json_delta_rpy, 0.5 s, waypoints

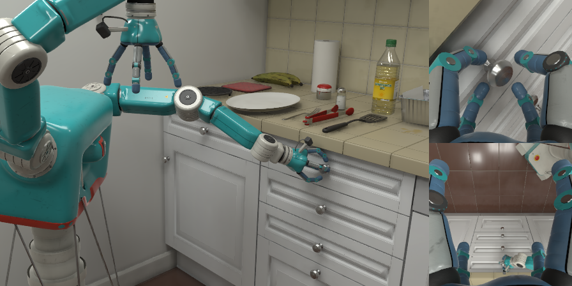R 340 -318 1166, 0 0 -100, 0 100 0, 126, tips 0 -73 123, 72 0 123, 0 72 123, -72 0 123. L 823 200 800, 90 21 -37, 31 -92 24, 45, tips 0 29 123, 29 0 123, 0 -29 123, -29 0 123. Camera 523 -1318 1347, -3 95 -30, 100 4 2

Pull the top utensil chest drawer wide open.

{"right": {"position": {"x": -0.1, "y": 0.0, "z": 0.0}, "middle": {"middle_x": 0.0, "middle_y": -0.1, "middle_z": 0.0}}, "left": {"position": {"x": 6.0, "y": 1.9, "z": -2.1}, "rotation": {"roll": 0.0, "pitch": -0.1, "yaw": -0.1}, "grip": 0.10, "thumb": {"thumb_x": 0.0, "thumb_y": -12.8, "thumb_z": -3.3}, "index": {"index_x": -16.2, "index_y": 0.0, "index_z": -4.7}, "middle": {"middle_x": 0.0, "middle_y": 16.9, "middle_z": -4.6}, "ring": {"ring_x": 17.7, "ring_y": 0.0, "ring_z": -4.9}}}
